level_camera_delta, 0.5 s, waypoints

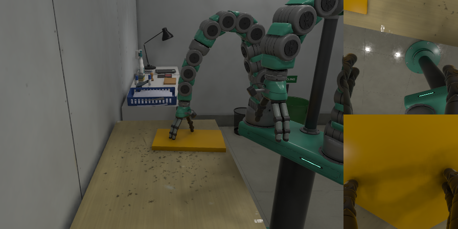R 52 583 1272, -4 100 -4, -72 -6 -69, 126, tips 0 -76 146, 12 72 147, -12 73 147. L 295 329 761, 0 100 0, -17 0 99, 126, tips 0 75 146, 12 -74 147, -12 -73 146. Camera 610, 0 35 94, 100 0 0

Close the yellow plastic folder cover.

R499503505500514499500t500501500i500499500m500501500 L500500500t500499500i500501499m500500500
